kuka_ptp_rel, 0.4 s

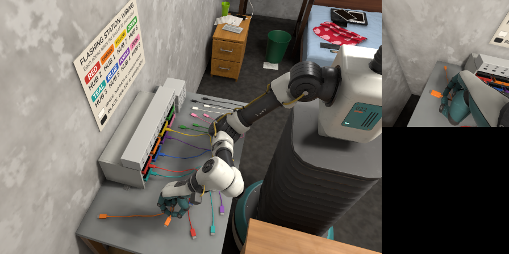R joints 9 41 115 0 -104 109, 438 -502 940, 44 -6 -90, -14 -99 0, 0, tips 17 35 107, 19 49 108, 7 45 63, -10 44 55, -22 42 50. Torso joints 321. Base. Camera 756 -344 1768, -62 -18 -76, -27 96 0

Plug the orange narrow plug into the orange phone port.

PTP_REL {A1 3.07, A2 -10.83, A3 7.42, A4 -6.47, A5 -2.17, A6 -15.43}
SET_thumb({thumb_x -2.0, thumb_y -9.9, thumb_z 8.1})
SET_index({index_x -3.0, index_y 9.0, index_z 9.0})
